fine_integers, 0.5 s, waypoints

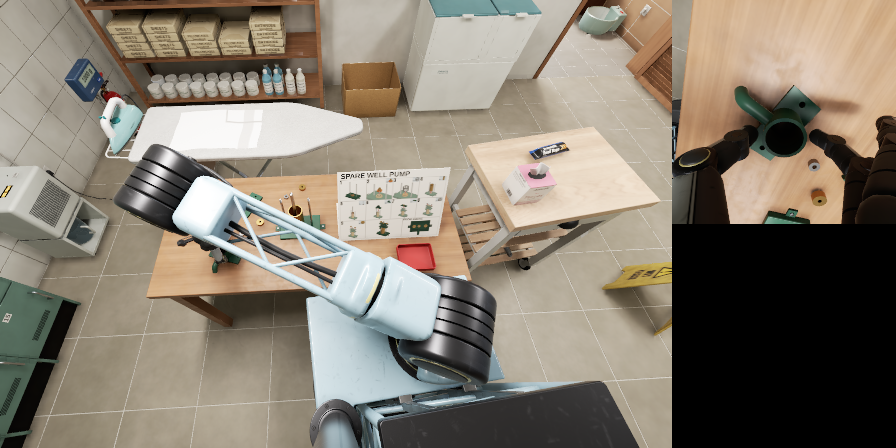R 536 574 852, 3 1 -100, 97 23 3, 69, tips 0 -47 176, 30 119 162, 0 45 178, -30 119 162. Base. Camera 6 194 1879, 49 -7 -87, -15 -99 0
53577,57410,85215,19350,24507,368,6902,0,-4722,17554,3034,11850,16174,0,4510,17759,-3034,11925,16181,0,0,0

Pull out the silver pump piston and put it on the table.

53559,57399,88656,19350,24508,363,5418,0,-3852,17555,3034,12440,15659,0,3642,17759,-3034,12473,15684,-20,2,-1
